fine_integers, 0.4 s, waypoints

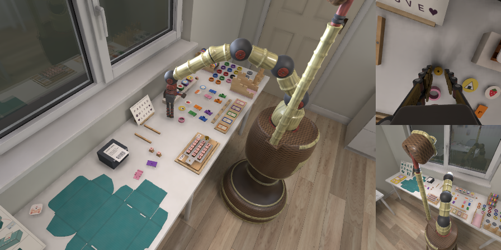R 576 454 38, -1 -1 -100, 62 -78 0, 32. Base. Camera -306 1141 1085, 50 -48 -72, -64 -77 7
57558,45431,3773,29584,10364,-199,3220,0,0,0

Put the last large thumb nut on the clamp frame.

57554,45427,2253,29584,10472,-111,1818,-3,-10,0
